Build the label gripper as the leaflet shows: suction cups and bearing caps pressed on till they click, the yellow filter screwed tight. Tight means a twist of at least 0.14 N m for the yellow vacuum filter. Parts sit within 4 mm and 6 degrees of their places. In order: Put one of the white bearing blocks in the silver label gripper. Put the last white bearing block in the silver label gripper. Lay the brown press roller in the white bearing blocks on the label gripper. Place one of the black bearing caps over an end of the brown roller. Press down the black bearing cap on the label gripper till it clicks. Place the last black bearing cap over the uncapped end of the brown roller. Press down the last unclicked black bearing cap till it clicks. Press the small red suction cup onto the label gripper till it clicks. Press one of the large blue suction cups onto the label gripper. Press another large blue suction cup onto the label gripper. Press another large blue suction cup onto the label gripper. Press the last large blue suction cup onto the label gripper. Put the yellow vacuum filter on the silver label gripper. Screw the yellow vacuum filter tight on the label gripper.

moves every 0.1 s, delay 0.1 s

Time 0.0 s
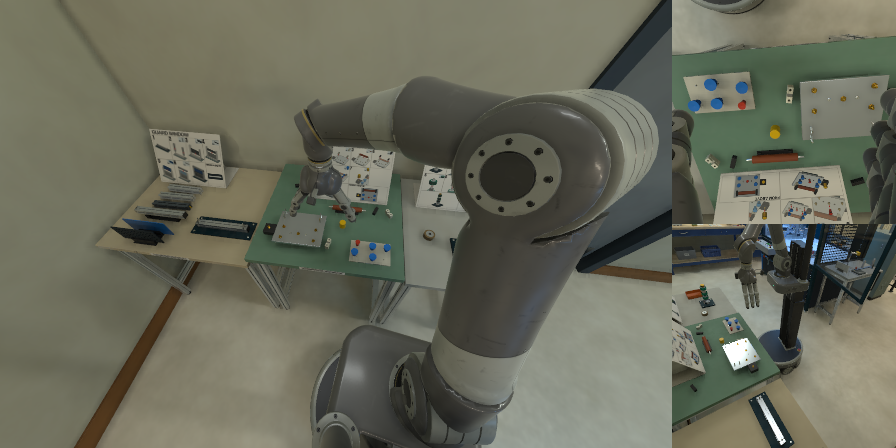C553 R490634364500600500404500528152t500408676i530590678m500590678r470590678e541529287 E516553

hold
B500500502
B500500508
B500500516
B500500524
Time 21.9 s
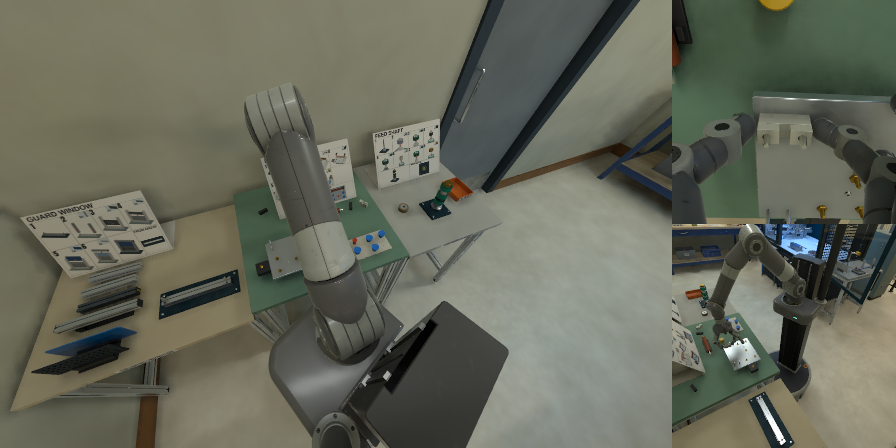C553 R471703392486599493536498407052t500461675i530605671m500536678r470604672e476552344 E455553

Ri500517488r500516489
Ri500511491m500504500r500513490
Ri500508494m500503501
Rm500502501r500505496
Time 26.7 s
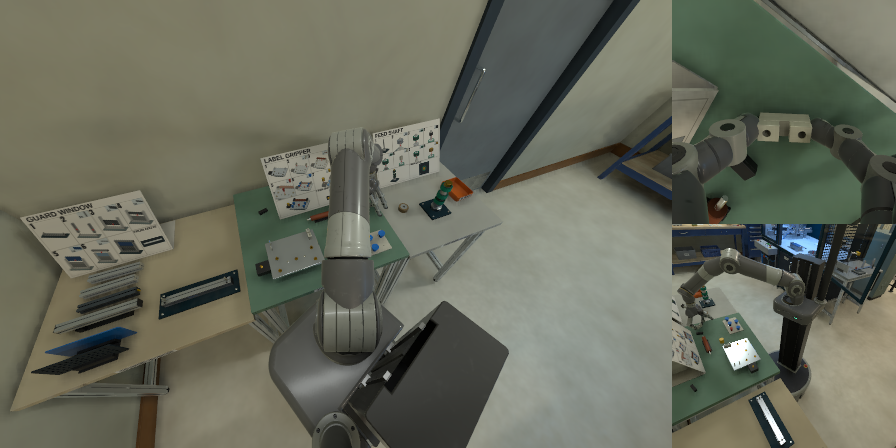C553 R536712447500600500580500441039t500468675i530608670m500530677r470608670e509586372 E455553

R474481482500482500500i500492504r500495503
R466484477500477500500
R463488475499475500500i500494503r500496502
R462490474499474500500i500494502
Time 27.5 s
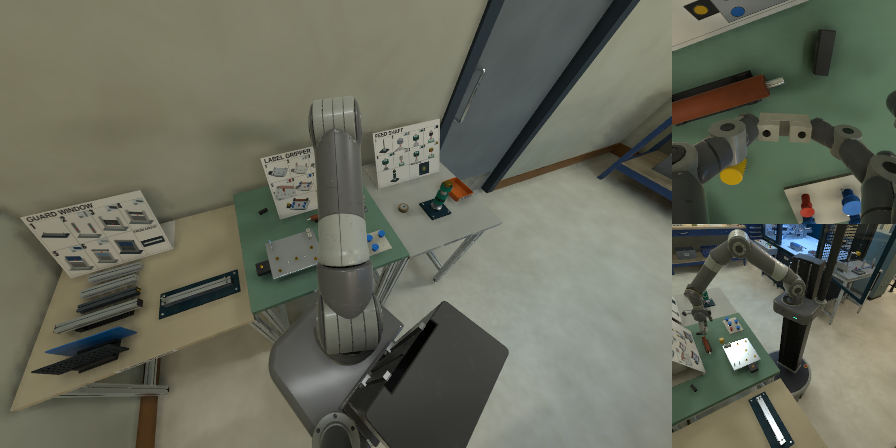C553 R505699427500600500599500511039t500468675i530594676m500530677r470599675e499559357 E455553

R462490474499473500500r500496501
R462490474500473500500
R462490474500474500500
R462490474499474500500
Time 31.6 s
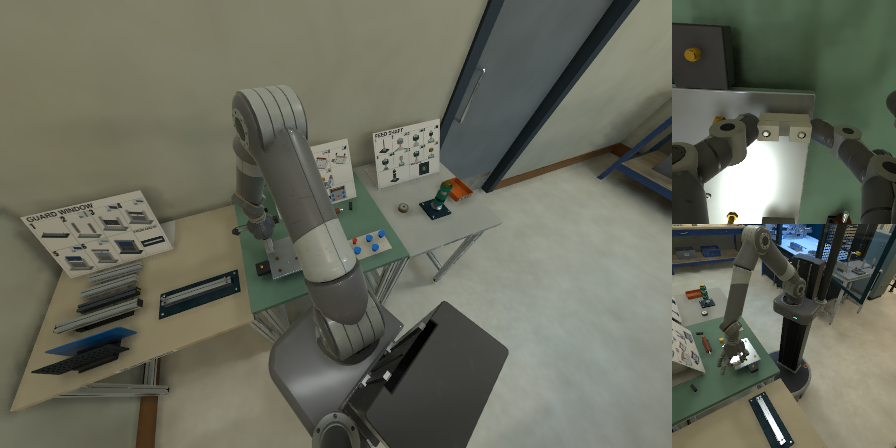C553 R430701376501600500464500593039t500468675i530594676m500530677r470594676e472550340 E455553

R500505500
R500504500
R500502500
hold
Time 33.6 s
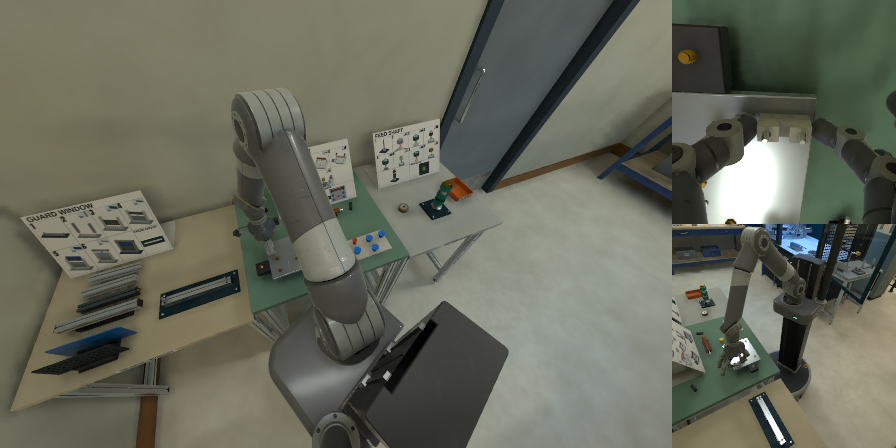C553 R430703376500600501464500593047t500464675i530594676m500534678r470594676e471551341 E455553

Ri500522488r500520489
Rr500518490
Ri500513492r500516489
Ri500511492r500511492
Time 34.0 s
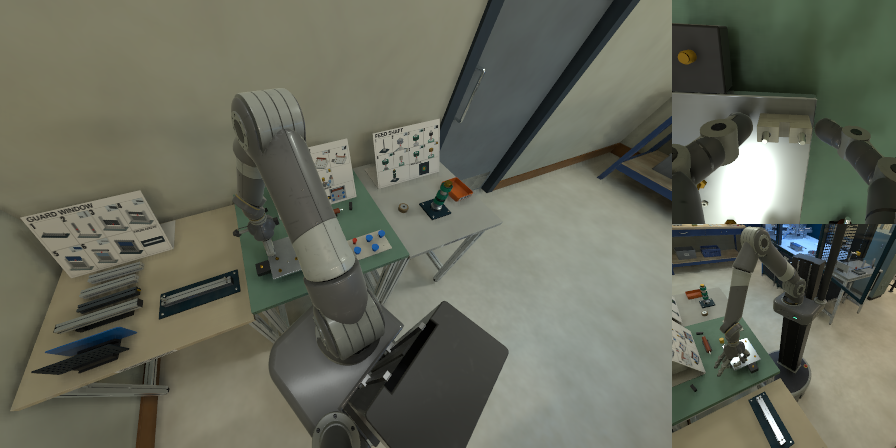C553 R430703376500600501464500593055t500460675i530616664m500538678r470616664e471551341 E455553

Rr500508493
Ri500505496r500504496
Ri500502498r500503498
R500498500
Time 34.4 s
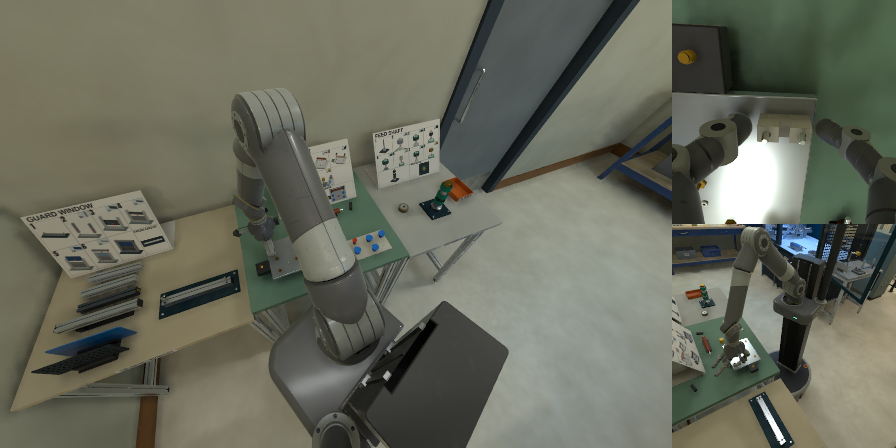C553 R430703376500600501464500593055t500460675i530624658m500538678r470624657e471551341 E455553

R500489500
R502479501i500503497
R511473510
R521473520
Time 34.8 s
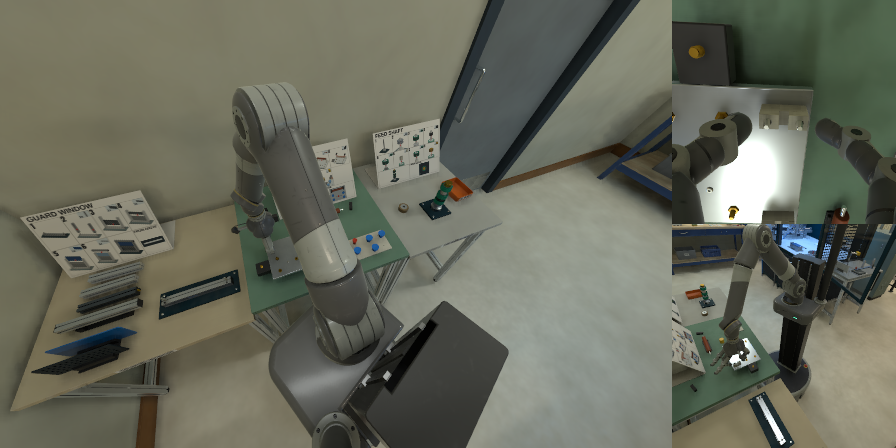C553 R431697377500600501464499593056t500460675i530622659m500538678r470625657e473548339 E455553

R530479528
R533486530
R527491525
R518494517
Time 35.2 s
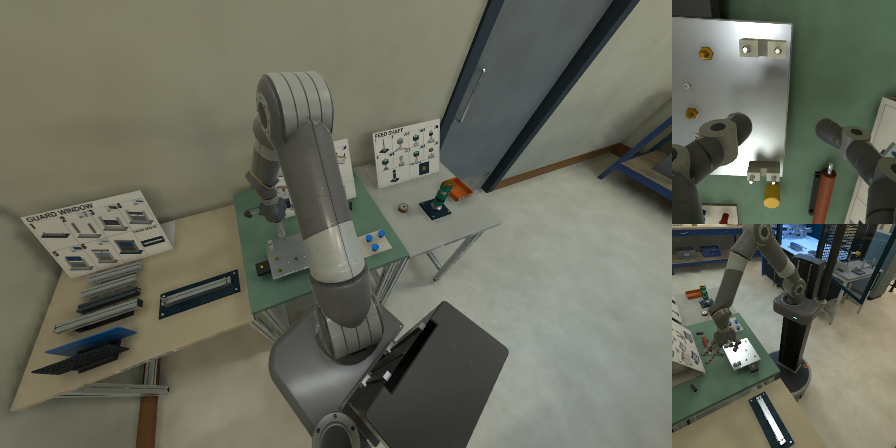C553 R444688388500600501464500593056t500460675i530622659m500538678r470625657e483544338 E455553

R509497509
hold
hold
hold
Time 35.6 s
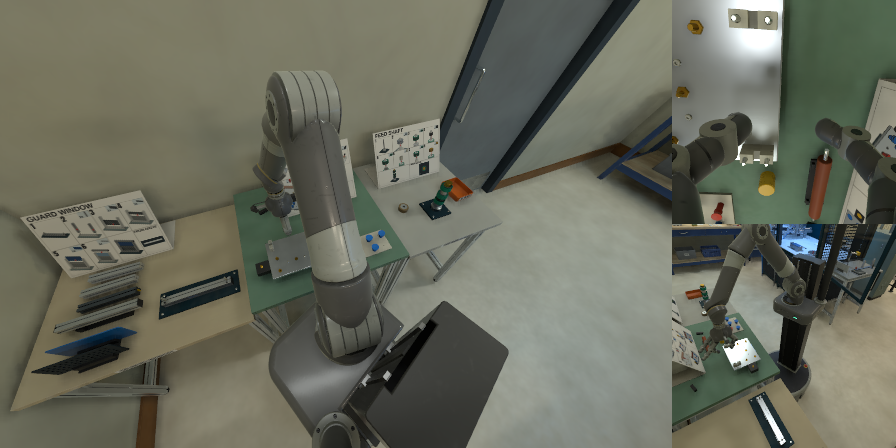C553 R447687392500600500464500593056t500460675i530622659m500538678r470625657e487544339 E455553

Rt500497501i500502498m500503501r500498501
Rt500484505i500495504m500514504r500490508
Rt500466505i500486510m500533504r500479515
Rt500454500i500478514m500539501r500472517
Rt500463496i500482510m500536496r500476513
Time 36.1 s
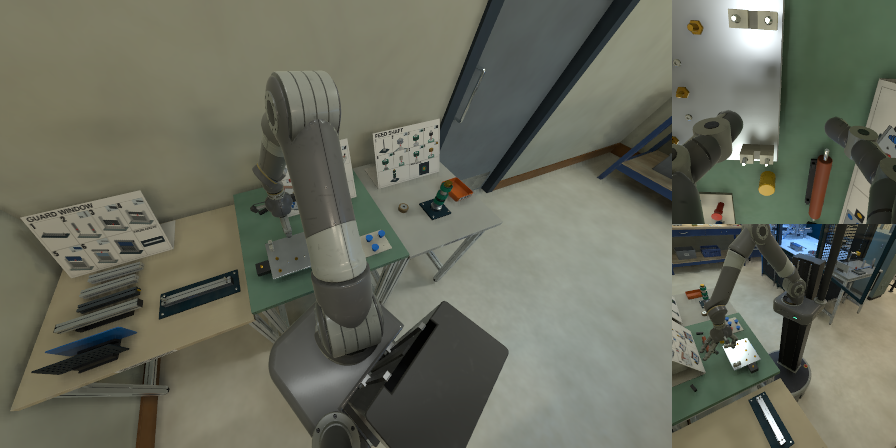C553 R447687392500600501464500593101t500438681i530609669m500562682r470610668e487544339 E455553

hold
Rt500490496i500500499r500494503
Ri500504497
Rt500497499
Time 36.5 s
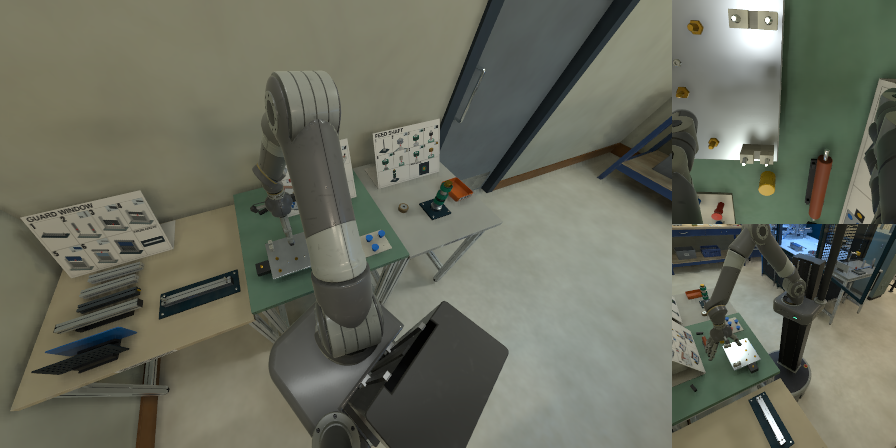C553 R447687392501600501464500593152t500410677i530590680m500589678r470592677e487544339 E455553

R500495500t500507500i500492498m500492500r500491500
R501487501t500512500i500489498m500488500r500488500
R506485505t500511500i500490497m500489500r500489500
R514491512t500509499i500495497m500489499r500489499
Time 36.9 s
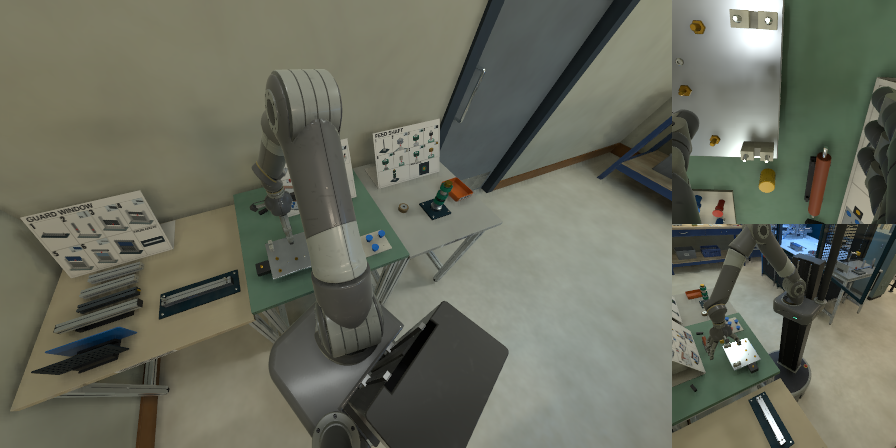C553 R447685392500600501464500593144t500415677i530581681m500582679r470582679e487543338 E455553

R519499518t500507500i500491499m500489500r500489500
R520507520t500507500i500489500m500489500r500489500
R520510519t500507500i500488500m500488500r500488500
R521511519t500507499i500489500m500488500r500488500
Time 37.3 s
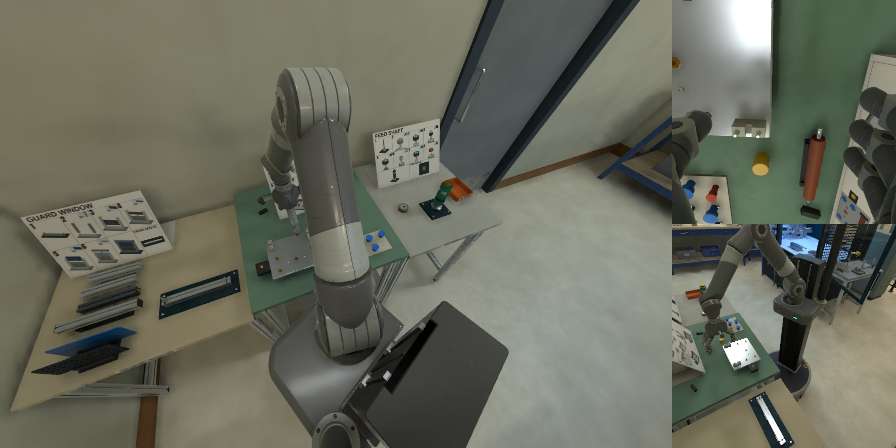C553 R456684400500600500464500593117t500426677i530568678m500566678r470567678e492544342 E455553

R521510519t500508499i500489500m500488500r500488500
R521510519t500508500i500488500m500488500r500488500
R520510519t500509500i500488500m500488500r500488500e513511514
R520511518500500500500t500510500i500488500m500488500r500488500e513512514
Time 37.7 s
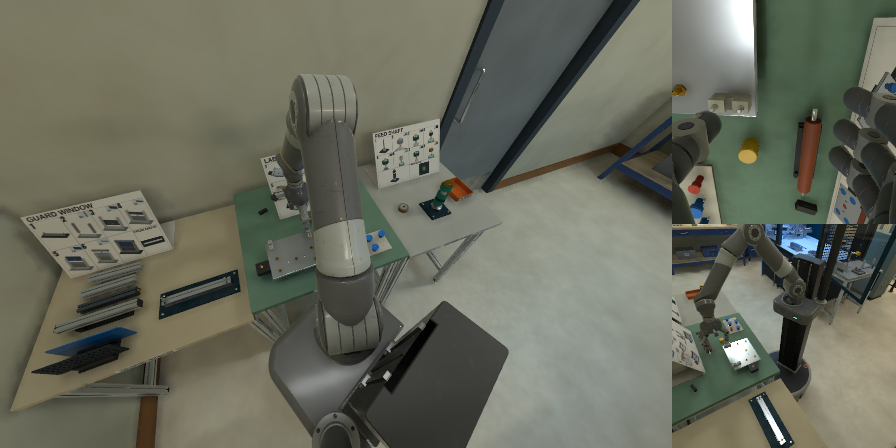C553 R465689408500600500464500593094t500434676i530554678m500551678r470552678e497549348 E455553

R521510519t500511500i500488500m500488500r500488500
R520510519t500511500i500488500m500488500r500488500
R520511519t500511500i500488500m500489500r500488500
R521510519t500511500i500490500m500495500r500495500
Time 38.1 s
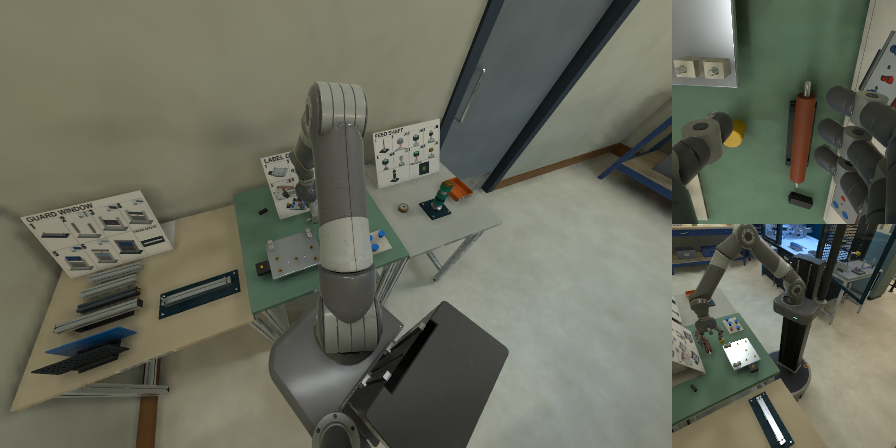C553 R474694417500600500464500593067t500446676i530540678m500537678r470537678e501555353 E455553

R521510519t500512500i500495500m500496500r500496500
R521510519t500512500i500496500r500498500
R519510517t500512500i500498500
R515508514t500503499i500497499m500498499r500497499
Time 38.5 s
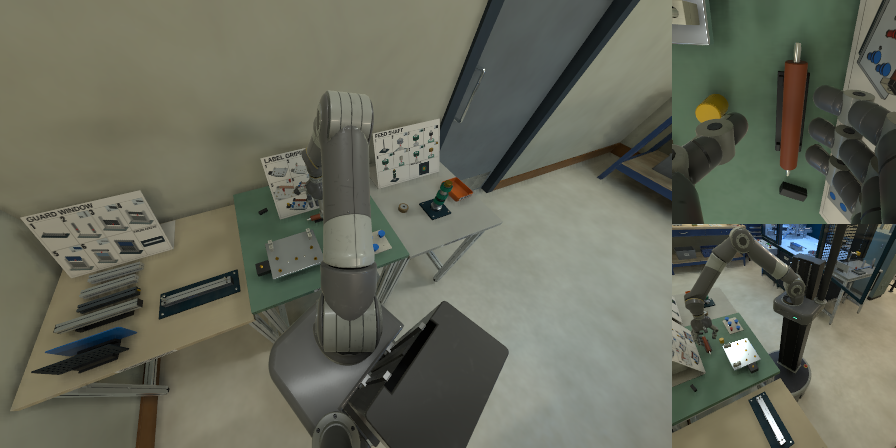C553 R482698424500600500464500593051t500458676i530532678m500532678r470532678e504559357 E455553

R510505510t500509498i500494499m500494499r500494499
R504502504t500502500i500499500m500499500r500499500
Rt500509498i500497499m500497499r500497499
Rt500501501i500503501m500503501r500503501
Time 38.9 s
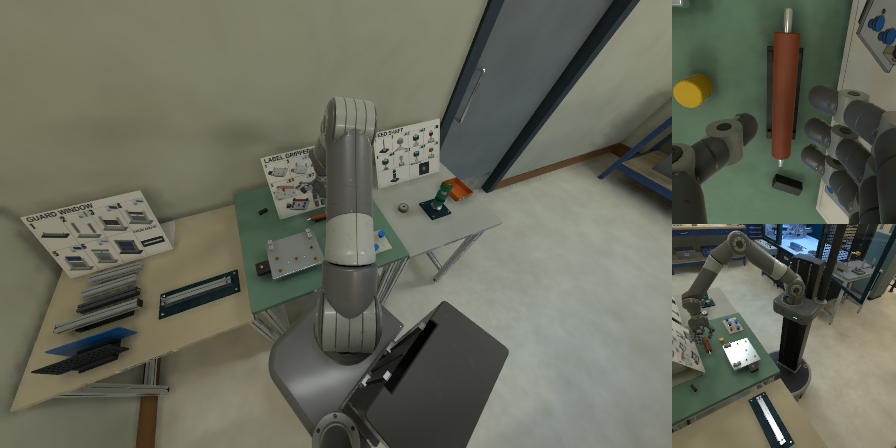C553 R487700428500600500464500593039t500466675i530528678m500528678r470528678e506562360 E455553

hold
R500504500t500498501m500503501
R499511499i500501500r500501500
R499518499
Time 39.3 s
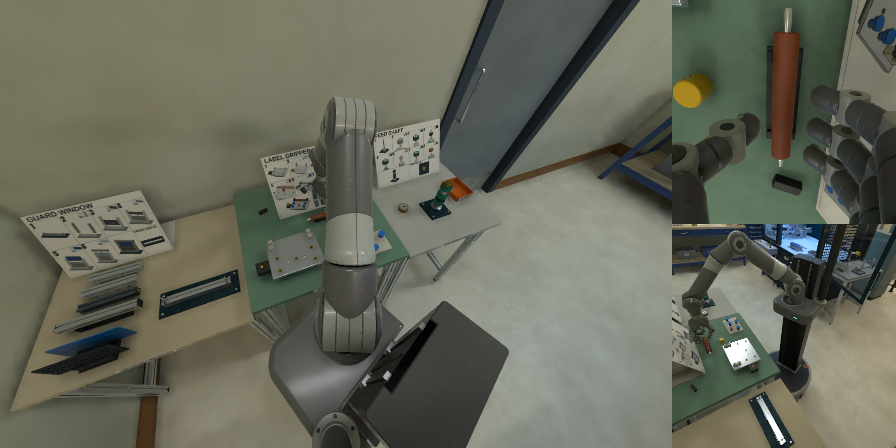C553 R487701428500600500464500593040t500467676i530530678m500530678r470530678e506563360 E455553

R500523499
R500522500
R500518500
R500512501t500508500i500491500m500491500r500491500
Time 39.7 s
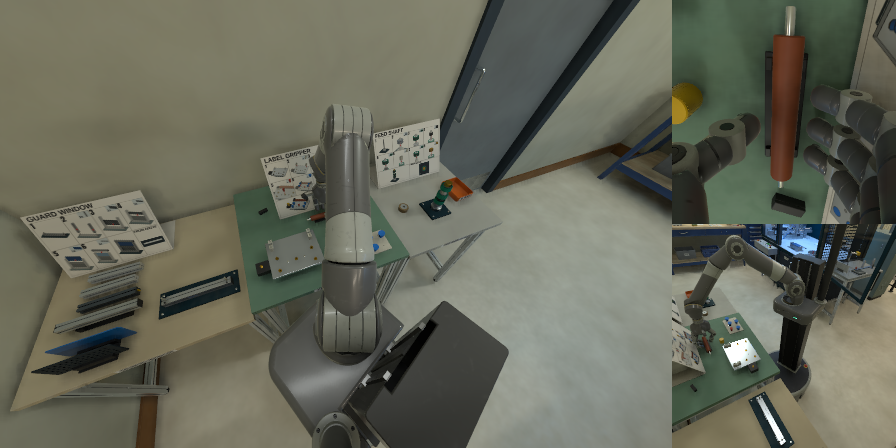C553 R487710428500600500464500593041t500467676i530531678m500531678r470531678e505568363 E455553

R500507500t500512500i500488500m500488500r500488500
R500503500t500512500i500489500m500489500r500489500
Rt500506499i500497499m500497499r500497499
R500501499t500512495i500494497m500494497r500494497
